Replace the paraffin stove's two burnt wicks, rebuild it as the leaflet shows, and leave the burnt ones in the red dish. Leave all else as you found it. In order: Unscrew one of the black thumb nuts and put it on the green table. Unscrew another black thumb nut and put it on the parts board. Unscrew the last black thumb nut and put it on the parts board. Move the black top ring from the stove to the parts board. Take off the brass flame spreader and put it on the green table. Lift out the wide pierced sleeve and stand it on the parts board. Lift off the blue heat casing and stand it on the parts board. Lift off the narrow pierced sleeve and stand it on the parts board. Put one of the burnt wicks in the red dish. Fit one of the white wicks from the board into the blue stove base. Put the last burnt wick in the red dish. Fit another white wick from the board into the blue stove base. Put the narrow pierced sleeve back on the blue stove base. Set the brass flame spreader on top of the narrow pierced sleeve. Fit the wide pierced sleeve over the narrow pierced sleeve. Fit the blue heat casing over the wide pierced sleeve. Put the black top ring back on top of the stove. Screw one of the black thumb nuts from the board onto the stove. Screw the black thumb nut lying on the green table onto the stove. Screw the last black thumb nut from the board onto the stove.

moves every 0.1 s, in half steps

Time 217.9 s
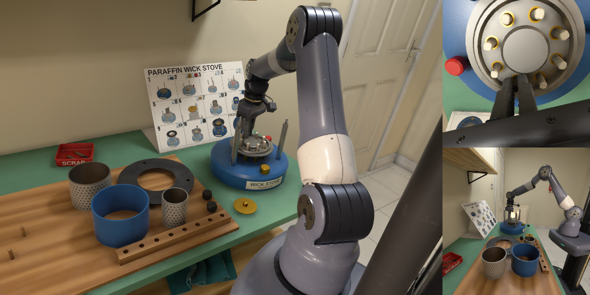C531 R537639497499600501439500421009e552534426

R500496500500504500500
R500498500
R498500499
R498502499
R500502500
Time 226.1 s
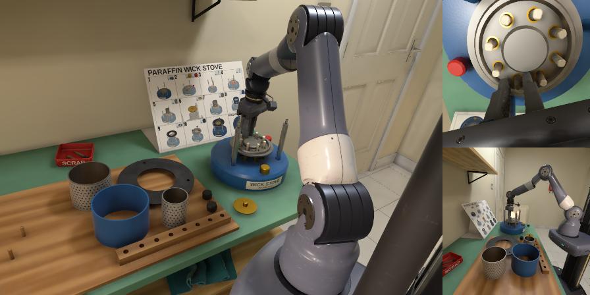C531 R538637497499600501437500422020e553534426

R500434493501490498500
R496414488500476500540
R486408474500466500540
R475414457500462500540
R463434440499454497540
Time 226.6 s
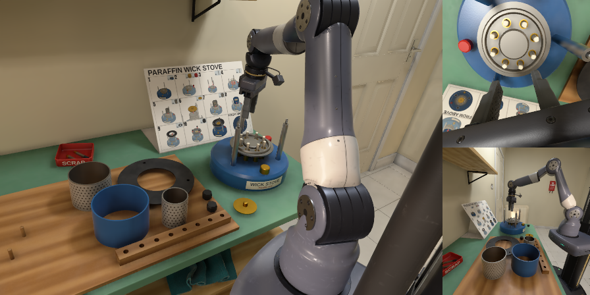C531 R533614490499600502461501408047e553525414

R456454428499444497539
R450472419500442500500
R446484411500446500500
R445494409500450500500
R447498410497452501500
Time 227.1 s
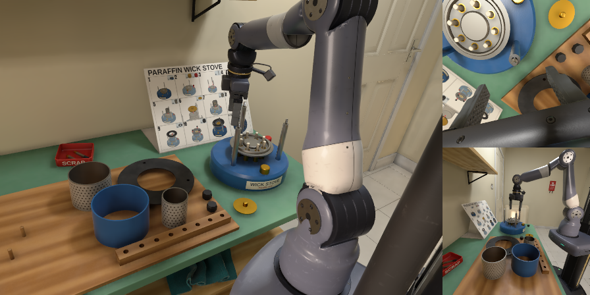C531 R519609466500600502512502401082e552517396

R446498412497452501500
R444500410500452500500
R445500409500452500500
R447500410500454500500
R444500410500452500500
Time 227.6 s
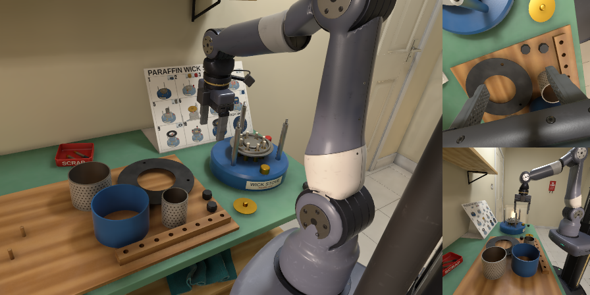C531 R504609441500600502555502417082e552513383

R444502410497450501500
R448512415497448501500
R450524416498446499500
R455542427500448500500
R460560438499452502500
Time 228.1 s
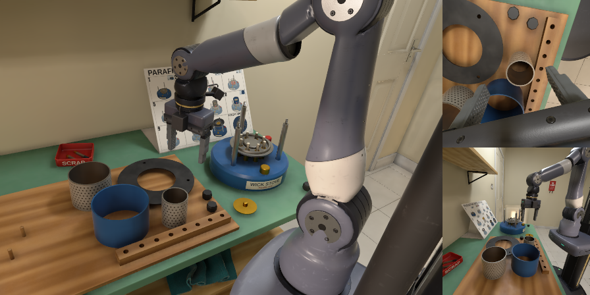C531 R490616419500600501589501454082e550512377

R472576455499462502500
R483586472500470500500
R490574486500478500500
R496550495499488502500
R501526498499494502500
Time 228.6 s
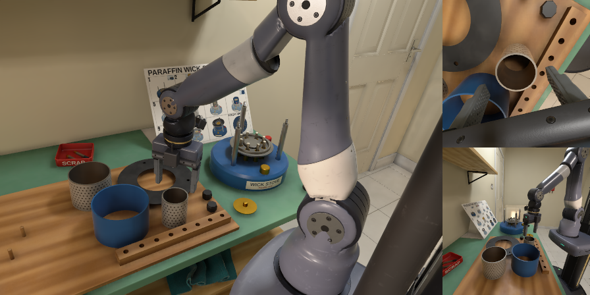C531 R486634413500600501597501475082e539516382

hold
R502500501
hold
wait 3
R503500502
hold
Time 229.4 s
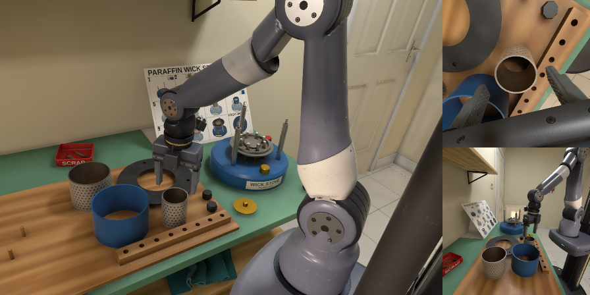C531 R486635414499600501597501475082e538516382

hold
R500498500
hold
R500504500
R501518498
R501528498
R501530498
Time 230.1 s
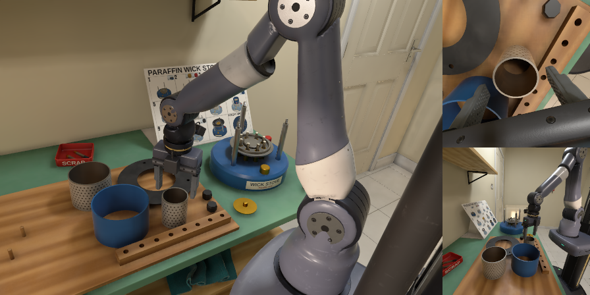C531 R486639413500600501597501475082e536517384

R500530500
R502528501
R502528501
R503526499
R503520499
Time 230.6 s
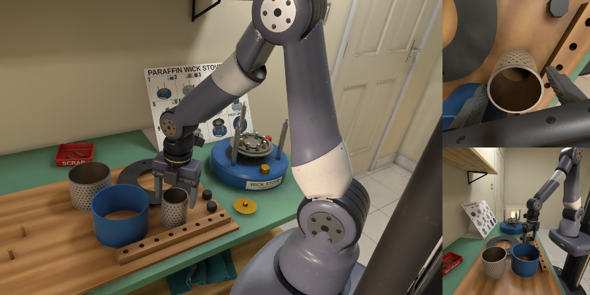C531 R486647413499600501597501475082e530520387

hold
hold
R500498500500500500494
hold
R501500498500500500494
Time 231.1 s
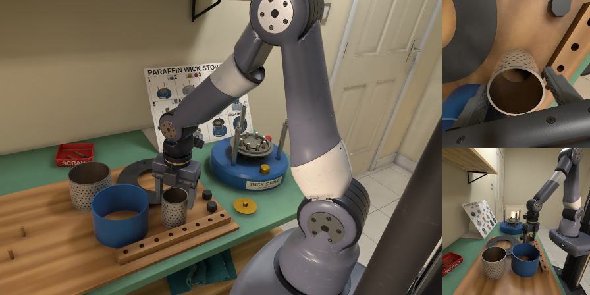C531 R486648413500600501597501475073e529520387

R503500499500500500494
R502498501500500500494
R502498501500500500494
hold
R503500499500500500494
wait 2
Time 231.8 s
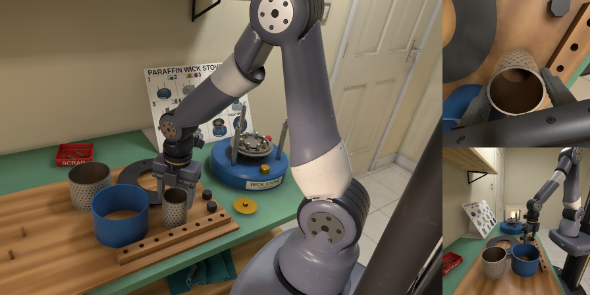C531 R486648413500600501597500475067e529520387

R500480500
R500458500
R502436501500498500500
R503420502500496500500
R506408506500496500500
